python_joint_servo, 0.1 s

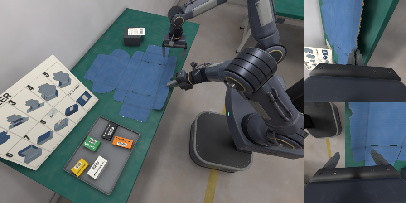R joints 1 37 12 82 -28 71 -68, 521 -192 107, -6 -1 -100, 100 -1 -6, 100. L joints -23 54 17 112 -119 56 39, 516 -31 36, 77 0 -64, -64 1 -77, 5. Torso joints 444. Base. Camera 504 473 711, 11 -49 -87, -98 -20 -1
right.servo_j([0.017, 0.646, 0.214, 1.428, -0.497, 1.245, -1.188])
right.gripper.move(0.100)
left.servo_j([-0.399, 0.946, 0.299, 1.953, -2.072, 0.978, 0.688])
left.gripper.move(0.005)
torso.move(0.444)
base.move(0.000, 0.000, 0.000)

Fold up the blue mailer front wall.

right.servo_j([0.013, 0.675, 0.211, 1.391, -0.500, 1.249, -1.188])
left.servo_j([-0.391, 0.942, 0.304, 1.948, -2.056, 0.958, 0.678])
left.gripper.move(0.000)
